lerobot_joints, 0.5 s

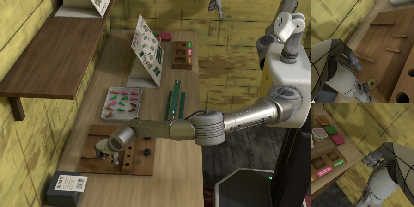R joints 72 134 -58 111 -93 86 -115, 346 -609 332, 0 0 -100, 42 -91 0, 104, tips 9 -10 133, 25 112 135, 7 113 135, -11 113 131. L joints 91 63 -108 81 111 -27 -3, 779 343 59, 0 0 -100, -86 51 0, 18, tips 16 -26 122, 17 -75 123, 7 -47 80, -11 -43 72. Torso joints 640. Base. Camera 447 1370 1189, 10 -78 -61, -99 -12 0
{"right_j1.pos": 71.6, "right_j2.pos": 133.8, "right_j3.pos": -57.7, "right_j4.pos": 111.3, "right_j5.pos": -92.7, "right_j6.pos": 85.6, "right_j7.pos": -115.2, "right_grip.pos": 100, "right_thumb_x.pos": 8.8, "right_thumb_y.pos": -9.9, "right_thumb_z.pos": 133.1, "right_index_x.pos": 24.9, "right_index_y.pos": 112.2, "right_index_z.pos": 134.9, "right_middle_x.pos": 6.5, "right_middle_y.pos": 112.7, "right_middle_z.pos": 135.3, "right_ring_x.pos": -11.4, "right_ring_y.pos": 113.1, "right_ring_z.pos": 131.3, "left_j1.pos": 90.7, "left_j2.pos": 62.7, "left_j3.pos": -107.6, "left_j4.pos": 80.8, "left_j5.pos": 110.9, "left_j6.pos": -26.9, "left_j7.pos": -2.9, "left_grip.pos": 18, "left_thumb_x.pos": 15.7, "left_thumb_y.pos": -26.5, "left_thumb_z.pos": 122.1, "left_index_x.pos": 17.4, "left_index_y.pos": -75.4, "left_index_z.pos": 123.4, "left_middle_x.pos": 6.8, "left_middle_y.pos": -46.9, "left_middle_z.pos": 80.5, "left_ring_x.pos": -10.8, "left_ring_y.pos": -43.4, "left_ring_z.pos": 71.7, "t1.pos": 639.8, "forward.pos": 0.0, "left.pos": 0.0, "turn_left.pos": 0.0}

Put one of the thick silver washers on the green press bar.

{"right_j1.pos": 71.6, "right_j2.pos": 133.9, "right_j3.pos": -57.6, "right_j4.pos": 111.2, "right_j5.pos": -92.6, "right_j6.pos": 85.6, "right_j7.pos": -115.3, "right_grip.pos": 100, "right_thumb_x.pos": 8.8, "right_thumb_y.pos": -9.9, "right_thumb_z.pos": 133.1, "right_index_x.pos": 24.9, "right_index_y.pos": 112.2, "right_index_z.pos": 134.9, "right_middle_x.pos": 6.5, "right_middle_y.pos": 112.7, "right_middle_z.pos": 135.4, "right_ring_x.pos": -11.4, "right_ring_y.pos": 113.0, "right_ring_z.pos": 131.4, "left_j1.pos": 87.2, "left_j2.pos": 60.1, "left_j3.pos": -109.2, "left_j4.pos": 79.2, "left_j5.pos": 110.1, "left_j6.pos": -22.3, "left_j7.pos": -2.9, "left_grip.pos": 18, "left_thumb_x.pos": 15.2, "left_thumb_y.pos": -26.4, "left_thumb_z.pos": 122.1, "left_index_x.pos": 17.3, "left_index_y.pos": -75.6, "left_index_z.pos": 123.4, "left_middle_x.pos": 7.1, "left_middle_y.pos": -47.0, "left_middle_z.pos": 80.6, "left_ring_x.pos": -10.8, "left_ring_y.pos": -43.9, "left_ring_z.pos": 71.6, "t1.pos": 639.6, "forward.pos": 0.0, "left.pos": -0.2, "turn_left.pos": 0.0}
